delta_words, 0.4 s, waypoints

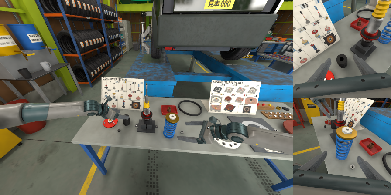R 238 540 382, -63 61 48, 60 0 80, 122. L -179 536 518, 44 73 52, 76 0 -64, 90. Base. Head 0 36. Camera 663, 0 59 81, 100 0 0

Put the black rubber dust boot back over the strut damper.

R right 0 L right 13 down 73 away 22 ccw 1 B500500500
